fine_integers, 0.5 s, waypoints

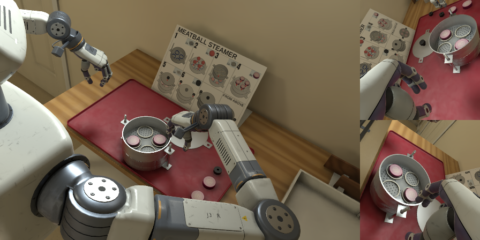R 505 -126 167, 1 0 -100, 30 95 1, 55, tips 15 12 125, 24 82 126, 6 82 125, -10 42 65, -22 40 58. L 501 235 206, 0 0 -100, -58 82 0, 25, tips 15 -27 125, 24 -67 126, 6 -67 125, -10 -40 66, -21 -39 59. Base. Camera -104 -450 952, 62 34 -71, 58 -80 12
50549,-12552,16712,4725,30925,91,5511,1524,1190,12467,2402,8203,12561,648,8199,12545,-1032,4155,6469,-2177,3951,5812,50068,23469,20628,-9500,29930,27,2497,1529,-2671,12455,2356,-6656,12555,605,-6681,12526,-1024,-4040,6620,-2129,-3874,5947,0,0,0

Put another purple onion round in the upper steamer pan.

47246,-23374,12402,-627,31363,-5,5481,1522,1159,12465,2399,8258,12560,643,8267,12542,-1033,4060,6508,-2166,3957,5900,50079,23522,20612,-9502,29932,38,2509,1503,-2594,12458,2357,-6702,12549,602,-6664,12520,-1031,-4034,6554,-2096,-3876,5945,-1,27,-3
